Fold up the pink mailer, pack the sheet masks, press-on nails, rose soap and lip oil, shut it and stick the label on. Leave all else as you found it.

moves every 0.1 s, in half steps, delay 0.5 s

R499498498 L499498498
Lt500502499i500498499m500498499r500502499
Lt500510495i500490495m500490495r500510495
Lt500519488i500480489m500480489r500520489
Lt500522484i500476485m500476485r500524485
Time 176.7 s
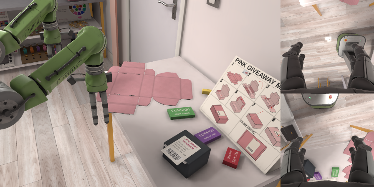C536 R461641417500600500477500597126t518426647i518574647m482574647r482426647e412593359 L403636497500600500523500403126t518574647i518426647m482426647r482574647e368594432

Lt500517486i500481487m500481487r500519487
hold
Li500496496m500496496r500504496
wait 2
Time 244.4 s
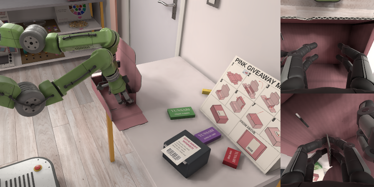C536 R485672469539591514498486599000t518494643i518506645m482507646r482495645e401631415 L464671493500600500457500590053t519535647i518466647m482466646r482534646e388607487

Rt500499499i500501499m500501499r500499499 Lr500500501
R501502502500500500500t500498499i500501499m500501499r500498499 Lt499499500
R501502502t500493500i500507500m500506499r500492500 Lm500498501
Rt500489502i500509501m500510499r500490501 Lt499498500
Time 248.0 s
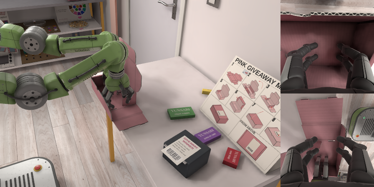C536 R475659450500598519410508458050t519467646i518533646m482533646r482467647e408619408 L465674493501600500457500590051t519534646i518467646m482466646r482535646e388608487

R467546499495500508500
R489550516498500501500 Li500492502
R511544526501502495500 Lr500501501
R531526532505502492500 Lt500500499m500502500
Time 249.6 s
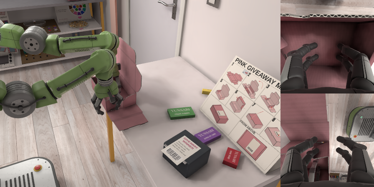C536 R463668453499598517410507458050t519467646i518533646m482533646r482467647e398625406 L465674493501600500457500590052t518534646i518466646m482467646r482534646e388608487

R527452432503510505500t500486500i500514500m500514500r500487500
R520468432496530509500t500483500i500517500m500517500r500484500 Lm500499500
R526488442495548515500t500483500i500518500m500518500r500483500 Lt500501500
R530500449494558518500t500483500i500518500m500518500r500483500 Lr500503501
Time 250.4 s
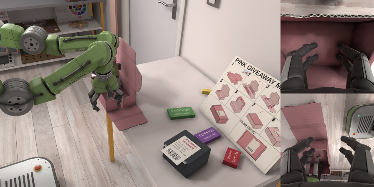C536 R465657444498598518405504468078t519453647i518547647m482547647r482453647e399620404 L465674493501600500457500590052t518534647i518466646m482467647r482533647e388608487

R529506455494558518500t500493497m500508496r500492496
R529506455494558518500t500495498
R528508453496558516500t500499499 Lt500501500
R521522450499560514500
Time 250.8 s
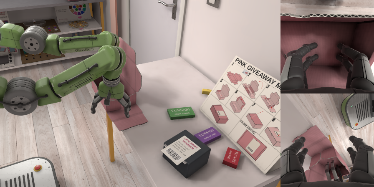C536 R471657433493598516401490513124t519430647i518571647m482570647r482430647e405618402 L465674493501600500457500590052t518534647i518466646m482467646r482533646e388607487

R513534452503556512500
R508524471502534508500
R505508492 Li500490502
R501502502 Lm500499500
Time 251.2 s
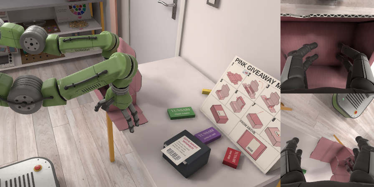C536 R477658422487598518419479554126t519417642i518582642m482582642r482417642e412615399 L465674493501600500457500590052t519534647i518466647m482466647r482534647e388607487

hold
hold
hold
R502502503 Li500489502
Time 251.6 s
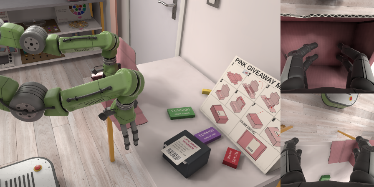C536 R480663413485596524447472580126t519418642i518582642m482583642r482417642e414619395 L465674493501600500457501590052t519535647i518467647m482466647r482534647e388607487

R503504505 Lr500504501
Lt500500499
Li500489501
hold
Lm500499500
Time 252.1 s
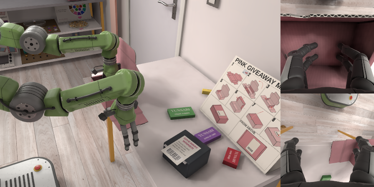C536 R480663413485596524447472580126t519418642i518582642m482583642r482417642e414619395 L465674493501600500457501590052t519534647i518467647m482466647r482534647e388607487

R500514493503510501500 Lt500500501i500489502
R499544468509532504500
R497570448514552508500 Li500489502
R494580440517558508500 Li500489502m500501500
R495568449513550506500
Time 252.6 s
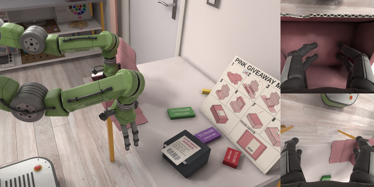C536 R480663414485596524447472580126t519418642i518582642m482583642r482417642e414619395 L465674493501600500457501590052t519534646i518466646m482465647r482534646e388608487

R499536475507528503500 Lr500505502
hold
Lt499499500
Li500488502
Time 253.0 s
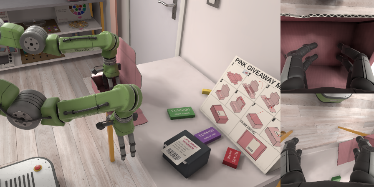C536 R480672407489594533466465588126t519418642i518582642m482583642r482417642e411625391 L465674493501600500457500590052t519534646i518466646m482465646r482534646e388608487

R502510503
R501534509
R497548518
R492542529 Lm500501500
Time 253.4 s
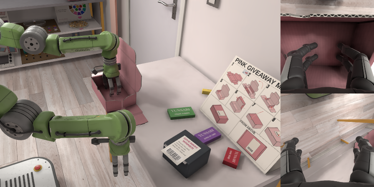C536 R479681401494591541488459590126t519418642i518582642m482583642r482417642e407630388 L465674493501600500457500590052t519534647i518466646m482465646r482534646e388607487

R491518531499498498500 Lt500499500
R495482522499496498500
R503452517501488497500
R511442522501478495500
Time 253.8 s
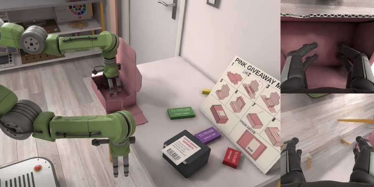C536 R479684402494591541488459590126t519418642i518582642m482583642r482417642e407631388 L465674493501600500457500590052t518534647i518466646m482465646r482534646e388607487

R513442529500474493500t500502501i500498501m500498501r500504502 Lm500502500
R508444537498476492500t500505502i500492503m500493503r500510504 Li500487503m500502501
R503448540496478493500t500511505i500483507m500484506r500519507 Lt501499500r500505502
R500458538494482494500t500519506i500470508m500471507r500531508
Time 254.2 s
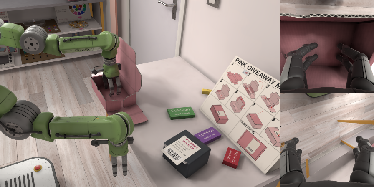C536 R477687407494591540486459590126t519418642i518582642m482582642r482417642e405632390 L465674493501600500457500590052t518534647i518466646m482465646r482534646e388607487

R500466535495484496500t500523507i500467507m500469506r500533507
R503472531496482498500t500521505i500470504m500472503r500530504 Lt500501500
R508476533497478499500t500513503i500482502m500485501r500518501 Li500486502
R515480536498474501500t500486496i500524495m500528494r500475494
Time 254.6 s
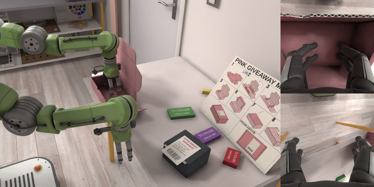C536 R479674412493592539469461587126t519420643i518580643m482578644r482421644e408629391 L465674493501600500457500590052t518534647i518466646m482466646r482534646e388607487

R518482538497478502500t500485495i500526494m500530494r500472494 Lm500501500
R521484539497490502500t500502495i500508494m500513493r500490494
R521484539498502504500t500506499i500503498m500504498r500497498 Lm500501499
R520484544495510503500t500500499i500502499m500504498r500498499 Li500485502
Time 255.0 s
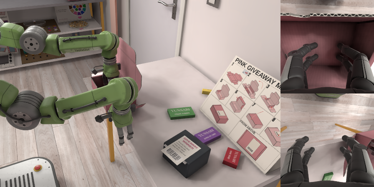C536 R479666419491593535456465583084t519445651i518545652m482541652r482457652e410626394 L465674493501600500457501590051t519534647i518467647m482466647r482534647e388608487

R517482548495516503500t500499500i500501500m500502499r500499500
R507480547497516502500i500498499r500502499 Lm500499500
R499482545498514504500t500506500m500497500
R496484544498512504500i500496500m500496500r500504500 Lr500506502
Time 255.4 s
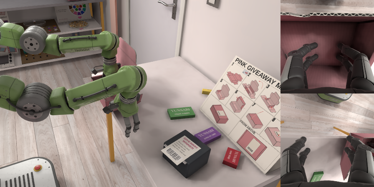C536 R482662426486594531445466576105t519438647i518559648m482558648r482441648e417620398 L465674493501600500457501590052t519534647i518467647m482466647r482534647e388608487

R495484545500508504500i500495500m500494500r500505500 Li500485501
R493486546504502502500i500495500m500495500r500505500
R490490548507500503500t500505500i500496500m500495500r500505500
R483494550507500503500t500508500i500496500m500495500r500505500
